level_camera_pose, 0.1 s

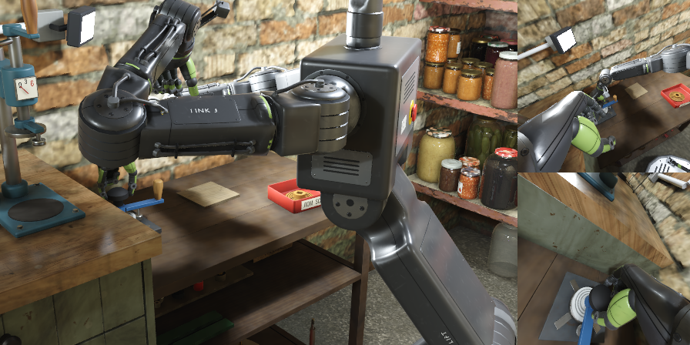R -345 643 1471, 0 100 0, -90 0 -44, 29, tips 15 17 124, 15 78 125, 7 44 71, -10 40 63, -21 39 57. L -142 347 1269, 25 95 21, 61 1 -79, 25, tips 15 -19 124, 15 -75 125, 6 -44 74, -10 -40 66, -21 -39 60. Base. Camera 750, 0 37 93, 100 -1 0
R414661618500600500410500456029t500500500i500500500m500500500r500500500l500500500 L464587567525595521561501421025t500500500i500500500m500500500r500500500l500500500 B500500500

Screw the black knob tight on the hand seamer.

R414661617501600500401501485014t502519496i503477495m500500497r500500497l501501497 L464587567525595521561501421026m499500500
